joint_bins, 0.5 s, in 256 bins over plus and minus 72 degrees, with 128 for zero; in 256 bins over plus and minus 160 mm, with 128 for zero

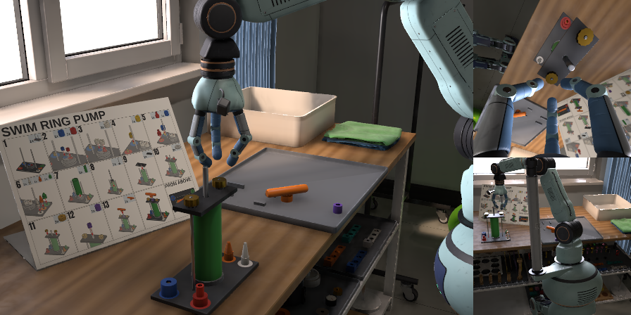R joints -30 18 80 -6 72 35, 453 250 239, 0 0 -100, 100 -7 0, 33, tips 0 -24 147, 21 12 147, -21 12 146. Torso joints 144. Base. Camera 119 1156 565, 30 -90 -32, -95 -31 0

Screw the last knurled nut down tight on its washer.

128 129 132 128 122 126 60 128 128 128 128 128 128 128 128 128 128 128 128 128
